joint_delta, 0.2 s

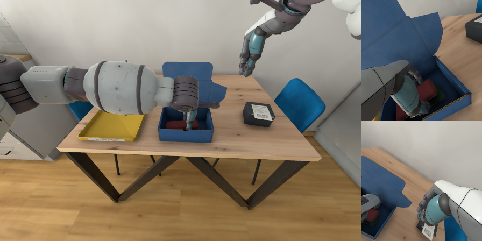R joints 138 54 -78 116 73 -88 61, 725 -187 1071, 0 1 -100, 100 0 0, 0, tips 21 50 153, 30 65 155, 6 63 154. L joints -53 146 82 117 50 -81 90, 717 0 818, 0 0 -100, -100 -3 0, 54, tips 22 -20 153, 30 -96 155, 5 -94 154. Torso joints 288. Base. Head 4 42. Camera 260 6 1244, 74 5 -67, 7 -100 0

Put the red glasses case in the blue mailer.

R511432493458494491522501t501502499i500498499m500500500 L514493519512521483491503t500502500i500498500m500497500 B500500500
